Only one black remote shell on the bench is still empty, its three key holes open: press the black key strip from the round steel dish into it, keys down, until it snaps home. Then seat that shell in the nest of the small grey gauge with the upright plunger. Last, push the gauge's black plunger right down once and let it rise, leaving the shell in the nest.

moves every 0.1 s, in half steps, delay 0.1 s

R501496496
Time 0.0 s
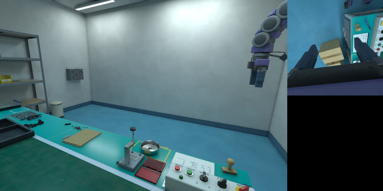C512 R649526435500600500458500409094e674430392

B500499501
B499495504
R502498498 B498490508
B497486511
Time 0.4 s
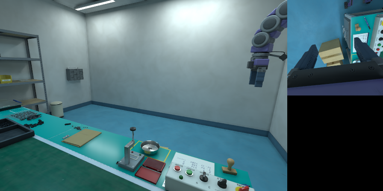C512 R648525436500600500460500409094e675430394

B496481515
B496476519
B495472523
B494468526
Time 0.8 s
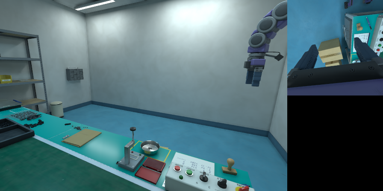C512 R647525442500600500465500406094e676430402

B493464530
B493460533
B493456536
B492452539
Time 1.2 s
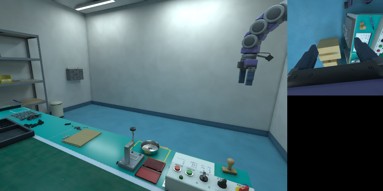C512 R644525453500600500474500403094e676430415

B491448542
B491445545
B491442547
B490439549
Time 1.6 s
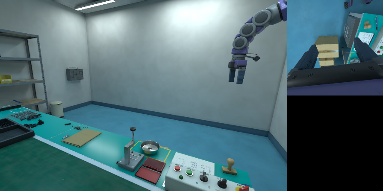C512 R638525467500600500488500401094e675430434

B490437551
B490435553
B489433555
B489431557
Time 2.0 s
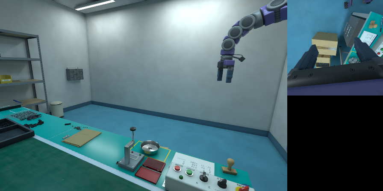C512 R628525482500600500504500400094e670430456

B489429558
B489428559
B489427559
B489426559
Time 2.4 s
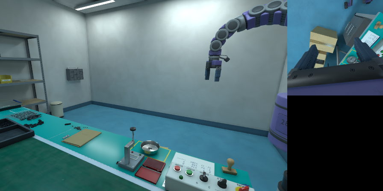C512 R615525498500600500522500402094e661430479

B489427559
B489427560
B489427559
B489427559
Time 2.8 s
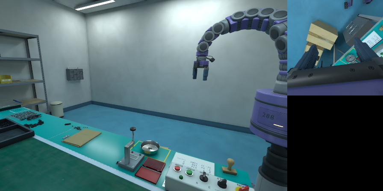C512 R598525510500600500539500408094e647430500

B490429558
B490430557
B490432555
B489434554
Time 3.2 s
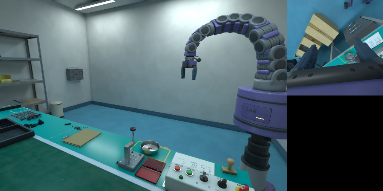C512 R580526520500600500555500416094e630430518

B490436552
B490438550
B491441548
B491445546
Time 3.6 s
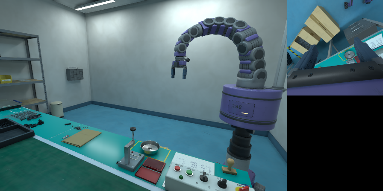C512 R564526525500600500567500426094e613430531

B491448543
B492451540
B492454537
B493458534
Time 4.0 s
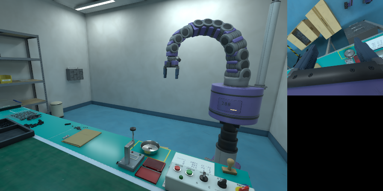C512 R550526527500600500576500435094e598430539

B493462531
B494467527
B495471524
B496475520
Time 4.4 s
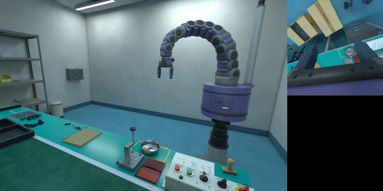C512 R540526528500600500581500441094e588430544

B496479517
B496484513
B498489509
B499494505
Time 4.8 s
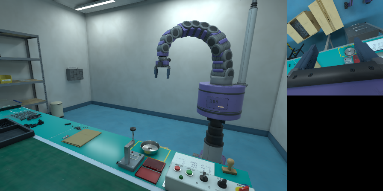C512 R535526528500600500583500445094e582430546

hold
hold
hold
hold
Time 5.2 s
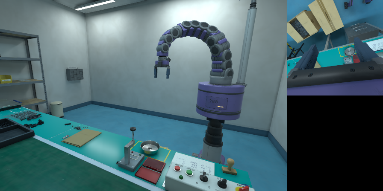C512 R535525528500600500584500445094e582430546

hold
hold
R502504502
R504516501e498520500
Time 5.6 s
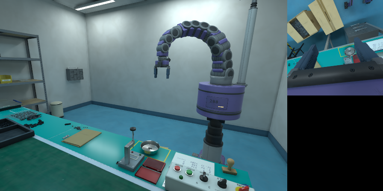C512 R535526528500600500584500445094e581430547

R504530501e498536500
R502542500e498546500
R502548500e496548499
R504546501e496546499
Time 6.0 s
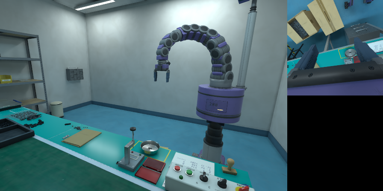C512 R535536528500600500584500445094e581439546

R504538501e498540500
R504530501e500536500
R502532500e500538500
R502536500e498542500
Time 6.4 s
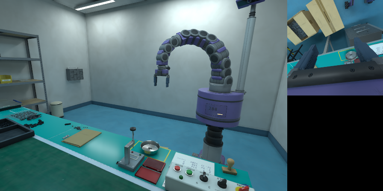C512 R535544528500600500584500445094e581448547

R504532501e500540500
R504516501e502528500
Re502510500
hold
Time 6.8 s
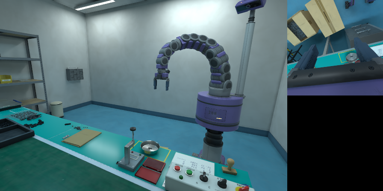C512 R535549528500600500584500445094e582453547

hold
hold
hold
R497514479500512500460
R490534454500524500460
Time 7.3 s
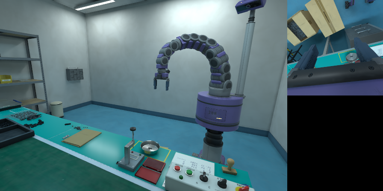C512 R535549528500600500583500444093e580454545

R483552431500534500460
R481562417500544502460
R480566410500548502460
R478568408500548502467
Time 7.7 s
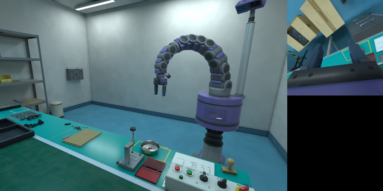C512 R531562512501600501564500423056e571462528

R477566408498550502500
R477568408498550502500
R478568408500548502500
R477566408500548502500
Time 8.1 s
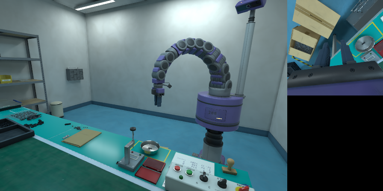C512 R525578491501600500532500405028e563475507

R477566408500548502500
R477568408499548504500
R475566408499550504500
R477566408498550502500
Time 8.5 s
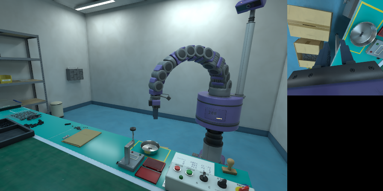C512 R519593471501600501496501400028e559492487

R478568410498548502500
R476562414499546504500e497596423
R481550431499536504500e496582439
R487534450497526504500e502564460
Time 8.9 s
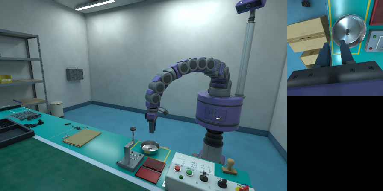C512 R514608452501600501462501407028e558512471

R492514473497516504500e501536480
R499502492
hold
hold
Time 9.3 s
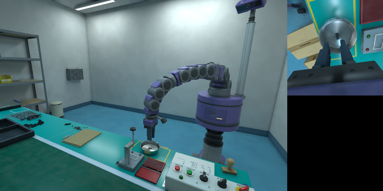C512 R513612447500600500454500411028e558516468

hold
hold
R502494500
R504494501
R504494503
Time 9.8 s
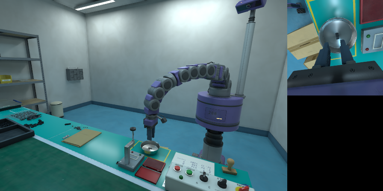C512 R513611447500600500454500411028e558515468

hold
R502496500
hold
R502502498500500500497
R501516496500498500497
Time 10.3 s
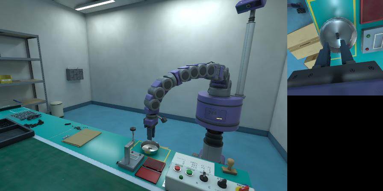C512 R513611447500600500454500411027e558515468

R499534494
R497550490500498500500
R499552490
R500544498
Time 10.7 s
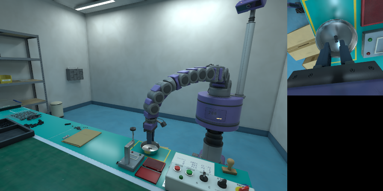C512 R512620445500600500455500411025e558527466

R500526500
R502512500
R504504501
R504500503
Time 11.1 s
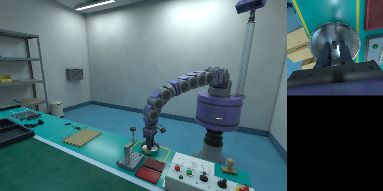C512 R512626444500600500455500411025e558531466

hold
hold
hold
R502500500502500500497
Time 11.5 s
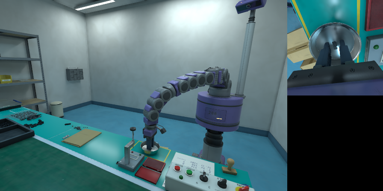C512 R512627444500600500455500411025e558531466

R502504500502500500495
R504504501
R502500500
R502498500498500500495
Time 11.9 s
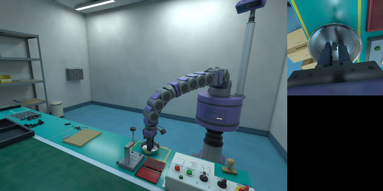C512 R512628444500600501455501411020e558532466

hold
R502496502500500500495
hold
R502496500500500500497
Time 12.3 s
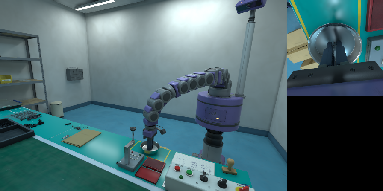C512 R512628444501600500455500411011e557532466

hold
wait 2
R504468501500500502497
R506436501500498502500
R524418499500490500500
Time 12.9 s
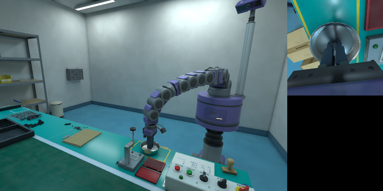C512 R513622444500600500456500410011e558525466

R543414496500482500500
R566424493500472500500
R582436493502466498500
R590442492502462498500
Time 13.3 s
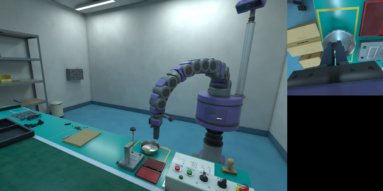C512 R525606443500600500474500404011e564503467

R596442493500458500500
R600440492500456500500
R604442492500456498500
R602446492500456498500
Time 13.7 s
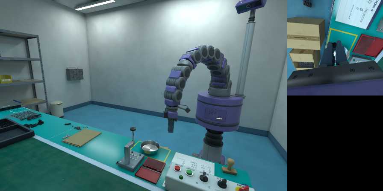C512 R546594441499600500505500400011e576485468

R606448493502454498500
R606450491502454498500
R609456489500454498500
R610458491500452498500
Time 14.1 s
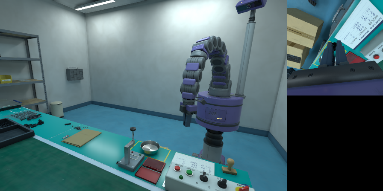C512 R569584439499600500539500408011e591472467

R610460493500452498500
R596466493500460498500
R572474494500470498500
R541484494500480500500e522488503
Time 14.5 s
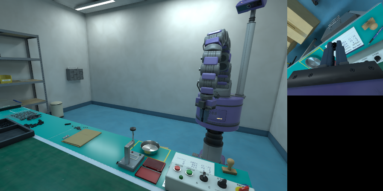C512 R590577437499600500564501423011e605464467

R517492496e504498501
Re496502499
R498498502500500498500
hold
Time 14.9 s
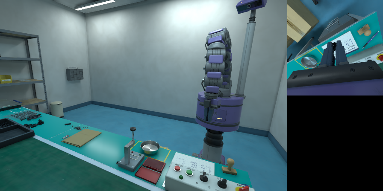C512 R592577437499600500567501426011e606464467

hold
hold
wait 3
B498500501
B492497503
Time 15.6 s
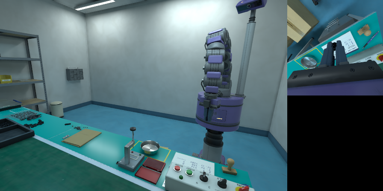C512 R592577437500600501567501426011e606464467

B483493507
B475488511
B467484514
R495498505 B459481517
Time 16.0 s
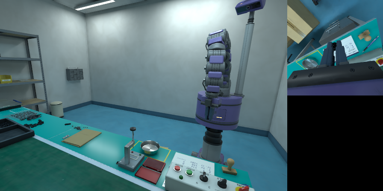C512 R597577445499600501570501428011e609464477

B452479520
B447477522
B443474524
B441473525
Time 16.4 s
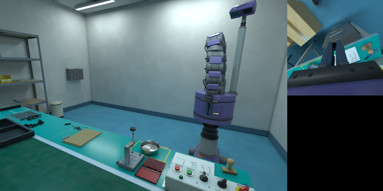C512 R607577466499600501574501433011e617464499

B439472526
B438472526
B439472526
B441473525
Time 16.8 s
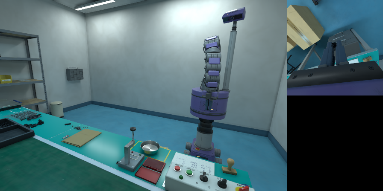C512 R617577492499600500579501439011e624464524

B444474523
B448476522
B454479520
B461483517
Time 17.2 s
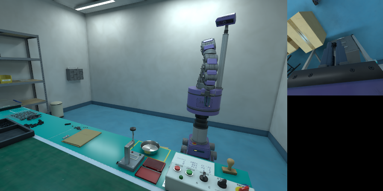C512 R623577514499600500583501445011e629464547

B468486513
B476489510
B484493507
B493497503
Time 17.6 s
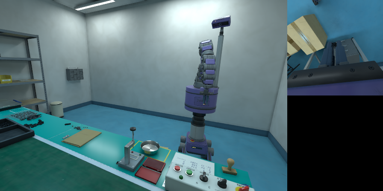C512 R626577525500600500585500447011e631464558

hold
hold
B500499500
B499497500
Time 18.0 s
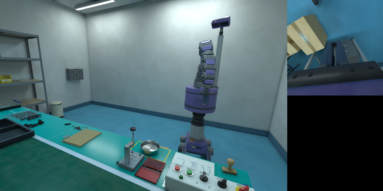C512 R626577525499600500585501447011e631464558

B499494500
B500490500
B500486500
B500483500
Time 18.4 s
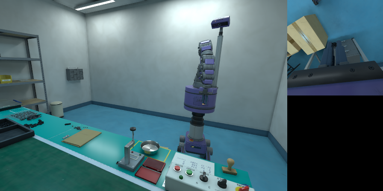C512 R623577526499600500585501447011e627464560

B500480499
B500477499
B500474500
B499470500
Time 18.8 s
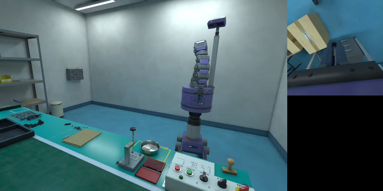C512 R613577529499600500585501447011e617464563

B499467499
B500464499
B500461499
B499458499
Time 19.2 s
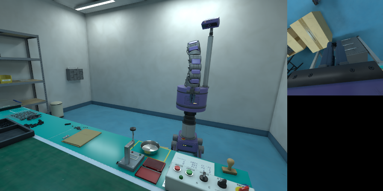C512 R597577534499600500585501447011e602464568

B499455499
B500452499
B500449499
B499447498
